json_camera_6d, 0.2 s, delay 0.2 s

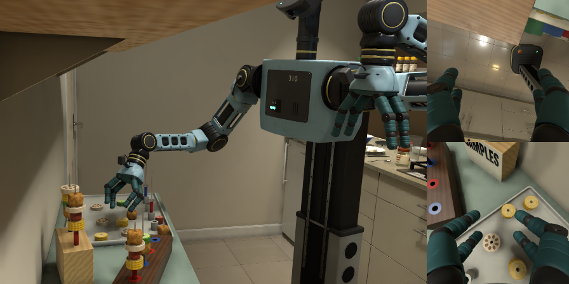R -290 191 1302, -26 85 -46, -93 -10 35, 49, tips 19 -33 131, 19 32 131, -19 33 131, -19 -33 131. L 298 -12 810, -4 98 18, -50 -18 85, 112, tips 19 66 131, 19 -66 131, -19 -66 131, -19 66 131. Base. Camera 548, 4 -98 -18
{"right": {"position": [-0.290, 0.191, 1.302], "rotation": [-0.252, -0.516, -0.819, -0.932, -0.100, 0.349], "gripper": 0.049, "thumb": [0.019, -0.033, 0.131], "index": [0.019, 0.032, 0.131], "middle": [-0.019, 0.033, 0.131], "ring": [-0.019, -0.033, 0.131]}, "left": {"position": [0.298, -0.012, 0.810], "rotation": [-0.863, 0.055, -0.501, -0.503, -0.181, 0.845], "gripper": 0.112, "thumb": [0.019, 0.066, 0.131], "index": [0.019, -0.066, 0.131], "middle": [-0.019, -0.066, 0.131], "ring": [-0.019, 0.066, 0.131]}, "base": [0.000, 0.000, 0.000]}

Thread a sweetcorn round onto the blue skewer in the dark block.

{"right": {"position": [-0.306, 0.209, 1.387], "rotation": [-0.291, -0.520, -0.803, -0.907, -0.116, 0.404], "gripper": 0.050, "thumb": [0.019, -0.034, 0.131], "index": [0.019, 0.033, 0.131], "middle": [-0.019, 0.032, 0.131], "ring": [-0.019, -0.033, 0.131]}, "left": {"position": [0.298, -0.012, 0.811], "rotation": [-0.863, 0.054, -0.501, -0.502, -0.179, 0.846], "gripper": 0.112, "thumb": [0.019, 0.066, 0.131], "index": [0.019, -0.066, 0.131], "middle": [-0.019, -0.066, 0.131], "ring": [-0.019, 0.066, 0.131]}, "base": [0.000, 0.000, 0.000]}
